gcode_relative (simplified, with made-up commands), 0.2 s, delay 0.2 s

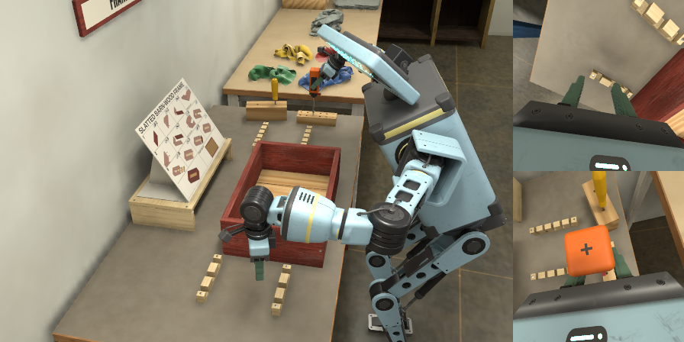R 373 -612 196, 63 -9 -77, -13 -99 0, 42. L 513 525 175, 1 -1 -100, 17 -99 1, 50. Base. Camera 390 1494 1117, 10 -83 -55, -99 -10 -3

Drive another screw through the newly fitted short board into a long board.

T1 G91 G1 X0.0 Y-0.5 Z-3.3 A0.0 B0.0 C0.0 S31.9
